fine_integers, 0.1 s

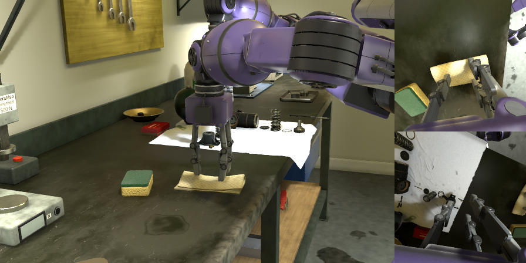R 430 -399 161, 0 0 -100, 50 87 0, 35. L 550 -129 45, 0 0 -100, -85 52 0, 50. Camera 842 808 383, -26 -93 -25, -96 28 -3
43009,-39948,16074,-8161,-30335,5,3541,54991,-12899,4543,-15348,27372,-1,4987

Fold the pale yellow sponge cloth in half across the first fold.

43015,-39969,16041,-8162,-30331,4,3541,54992,-12895,3443,-15342,27377,6,4987
